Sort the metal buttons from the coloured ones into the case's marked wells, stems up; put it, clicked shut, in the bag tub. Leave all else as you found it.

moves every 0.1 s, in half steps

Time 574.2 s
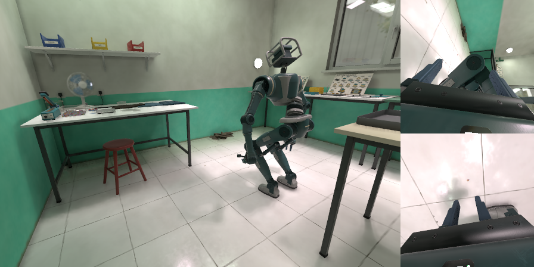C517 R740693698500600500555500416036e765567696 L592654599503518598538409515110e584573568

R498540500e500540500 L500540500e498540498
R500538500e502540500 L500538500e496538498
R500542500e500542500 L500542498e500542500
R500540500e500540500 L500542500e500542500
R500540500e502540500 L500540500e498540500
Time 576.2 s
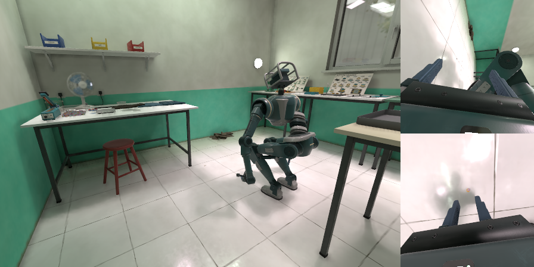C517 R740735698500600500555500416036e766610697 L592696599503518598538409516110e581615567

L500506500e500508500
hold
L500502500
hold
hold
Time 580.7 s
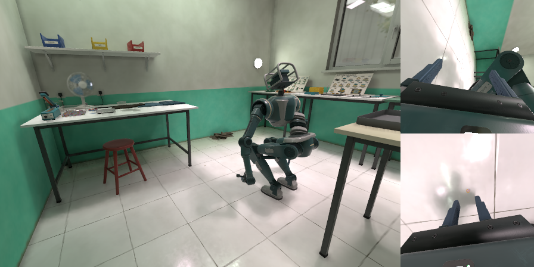C517 R740736698500600500555500416036e766611697 L592697599503518598538409516110e581616567

hold
hold
hold
R502528498500500500492
R502554496
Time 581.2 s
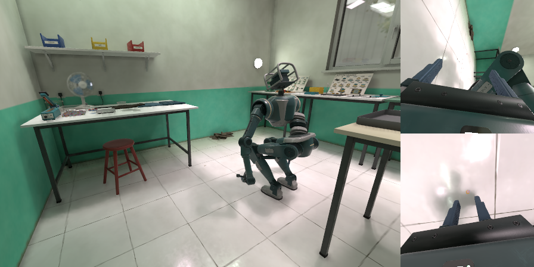C517 R741738698500600500555500416035e765612696 L592697599503518598538409516110e581616567

R502566496
R504562496
R502538498
hold
hold
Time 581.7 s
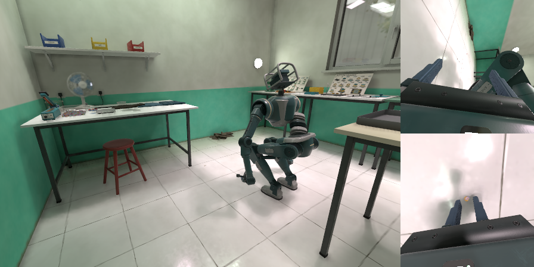C517 R741751697500600500555500417028e754622694 L592697599503518598538409516110e581616567

hold
hold
R500500500
hold
hold
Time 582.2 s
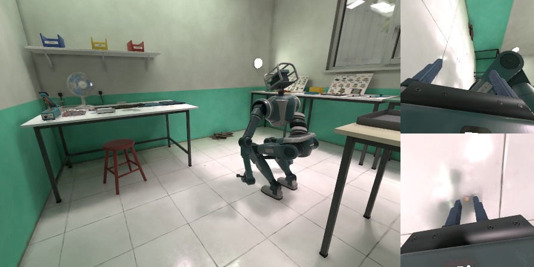C517 R741750697500600500555500416028e754622694 L592697599503518598538409516110e581616567

hold
hold
hold
hold
hold
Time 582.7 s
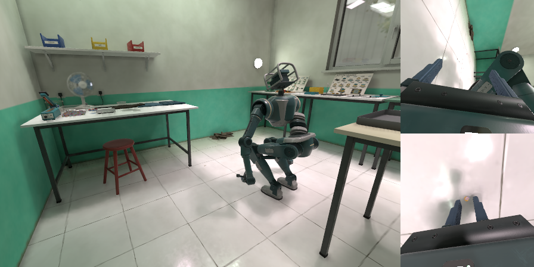C517 R741750697500600500555500416028e754622694 L592697599503518598538409516110e581616567

hold
hold
hold
hold
hold
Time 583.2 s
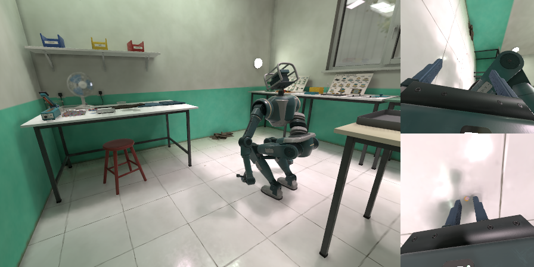C517 R741750697500600500555500416028e754622694 L592697599503518598538409516110e581616567

hold
hold
hold
hold
hold
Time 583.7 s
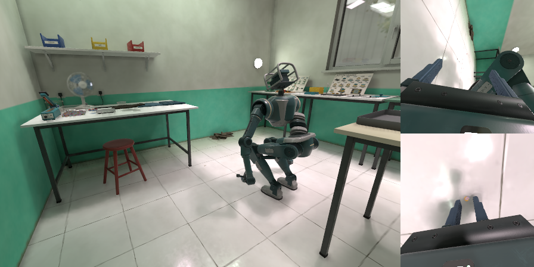C517 R741750697500600500555500416028e754622694 L592697599503518598538409516110e581616567

hold
hold
hold
hold
hold
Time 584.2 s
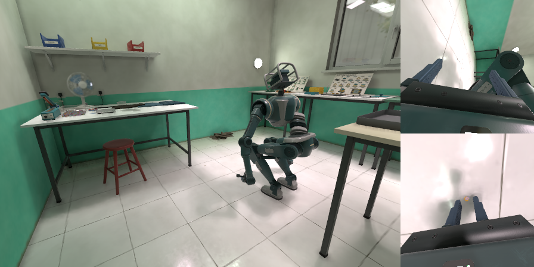C517 R741750697500600500555500416028e754622694 L592697599503518598538409516110e581616567

hold
hold
hold
hold
hold
